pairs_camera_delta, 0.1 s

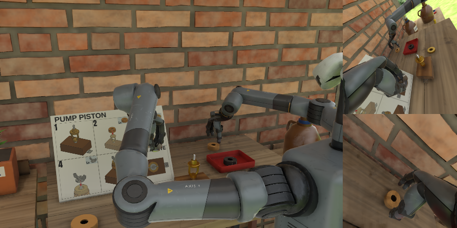R 203 107 1493, -2 94 33, -33 -31 89, 70, tips 16 3 124, 27 90 124, 6 90 124, -13 40 67. L -56 104 1070, 2 94 33, -52 29 -80, 12, tips 17 -33 124, 25 -61 124, 6 -61 124, -14 -43 56. Camera 1425, 1 -96 -29

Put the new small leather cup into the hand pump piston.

R: position x=-2 y=+9 z=+12 rotation rx=+1.0 ry=+0.5 rz=+0.8 grip=+1 thumb thumb_x=+0 thumb_y=+1 thumb_z=+0 index index_x=+0 index_y=+0 index_z=+0 middle middle_x=+0 middle_y=+0 middle_z=+0 ring ring_x=+0 ring_y=+0 ring_z=+0 | L: position x=+0 y=+0 z=-1 grip=-12 thumb thumb_x=+1 thumb_y=-9 thumb_z=-3 index index_x=-1 index_y=+6 index_z=-2 middle middle_x=+0 middle_y=+4 middle_z=-2 ring ring_x=+0 ring_y=+0 ring_z=+0
